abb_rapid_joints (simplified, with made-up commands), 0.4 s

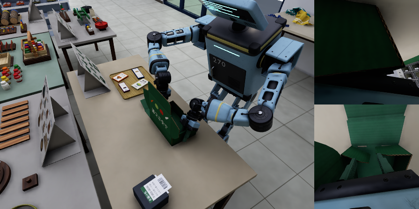R joints 108 31 -104 98 79 -72 -23, 512 -134 84, 11 2 -99, -99 -3 -11, 57. L joints 89 24 -97 100 29 -83 72, 540 104 31, 58 14 -80, 15 95 28, 27. Torso joints 445. Base. Camera 1051 527 888, -45 -58 -68, -79 62 -1
T_ROB_R: MoveAbsJ [108.2,31.2,-103.7,97.6,78.5,-71.7,-22.7], v10, fine, tool0;
T_ROB_R: g_MoveTo 57.1;
T_ROB_L: MoveAbsJ [88.9,24.3,-97.2,100.0,28.6,-82.5,72.5], v10, fine, tool0;
T_ROB_L: g_MoveTo 27.3;
Set_torso [444.6];
Set_base [0.0,0.0,0.0];

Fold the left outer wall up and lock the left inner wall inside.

T_ROB_R: MoveAbsJ [108.0,30.9,-103.7,97.1,79.0,-71.9,-23.0], v10, fine, tool0;
T_ROB_R: g_MoveTo 58.4;
T_ROB_L: MoveAbsJ [87.3,29.7,-94.3,103.4,29.2,-72.9,75.8], v60, fine, tool0;
T_ROB_L: g_MoveTo 23.4;
Set_torso [443.1];
